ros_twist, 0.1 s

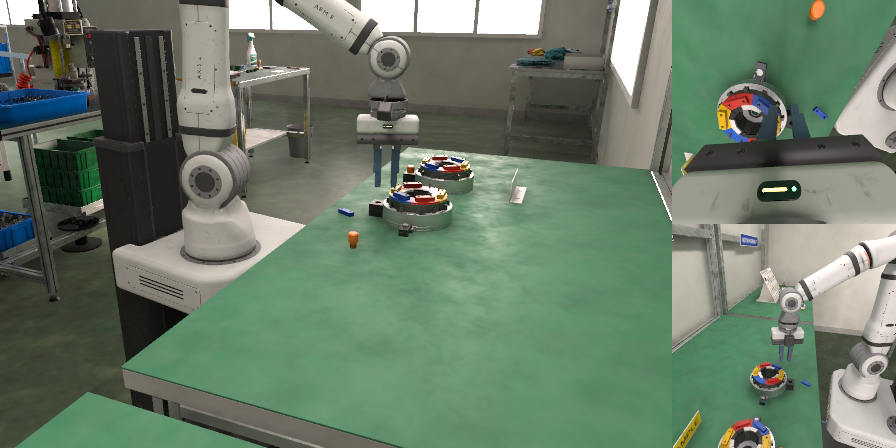R 369 133 90, 0 0 -100, -88 -48 0, 18. Base. Camera 848 -796 389, -50 79 -35, 84 54 1

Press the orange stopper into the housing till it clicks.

twist: {linear: {x: 0.023, y: -0.275, z: -0.059}, angular: {x: 0.03, y: 0.00, z: 1.58}}
gripper: {position: 0.031}
cmd_vel: {linear: {x: 0.000, y: 0.000}, angular: {z: 0.00}}
